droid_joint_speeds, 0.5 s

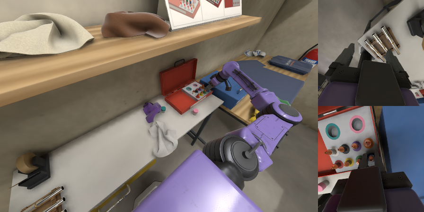R joints 107 105 77 76 -60 -86 -3, 381 -727 50, 38 -2 -93, -6 -100 0, 22. L joints 136 105 63 136 39 143 -162, 319 380 121, -1 0 -100, 64 -77 0, 94. Torso joints 670. Base. Head -38 48. Camera 112 -49 554, 53 -41 -74, -62 -79 0

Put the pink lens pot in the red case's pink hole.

[0.04, -0.04, 0.24, -0.02, 0.06, -0.34, 0.17, 0.76, 0.00, 0.00, 0.00, 0.00, 0.00, 0.00, 0.00, 0.00, 0.000, 0.000, 0.000, 0.000, 0.00, 0.00]
